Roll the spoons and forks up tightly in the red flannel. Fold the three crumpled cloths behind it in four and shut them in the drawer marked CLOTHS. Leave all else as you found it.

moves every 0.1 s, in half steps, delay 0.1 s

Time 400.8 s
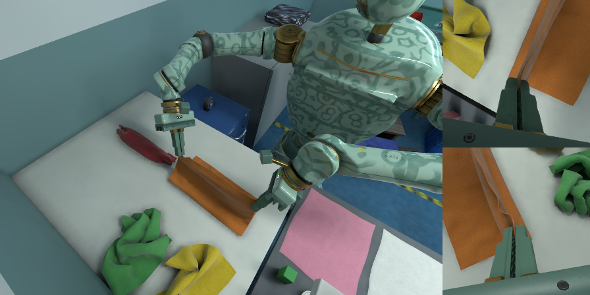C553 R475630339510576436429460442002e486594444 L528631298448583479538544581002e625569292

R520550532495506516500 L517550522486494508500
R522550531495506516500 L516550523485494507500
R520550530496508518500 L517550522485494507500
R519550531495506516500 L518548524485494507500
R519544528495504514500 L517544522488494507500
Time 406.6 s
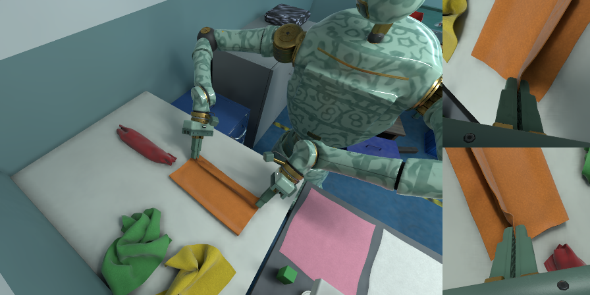C553 R483652351487571431436441451002e491597460 L535652308442571459526563573002e619580294

hold
R501498502
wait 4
L502500499
hold
hold
L503498500
hold
R504498505498502501500 L504496502
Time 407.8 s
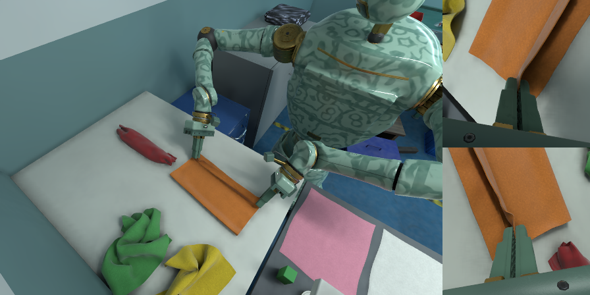C553 R483652352486571431436441451002e491597461 L536653309442570459526564573002e619581294

R510494513497506502500 L506494508497502502500
R515492519497510502500 L510494510495502504500
R516496521498510504500 L511498511494504502500
R515502519498508507500 L511502511
R513508517499508508500 L511506511497502502500e498502501
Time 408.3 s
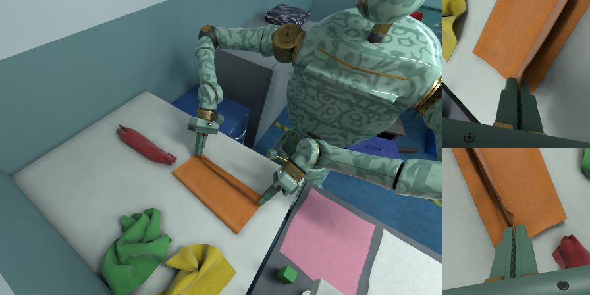C553 R486651355481569430434439456002e492596464 L538652310440568458526566570002e620581293

R511508514499506508500 L509506508
R506504508
hold
hold
L501498502
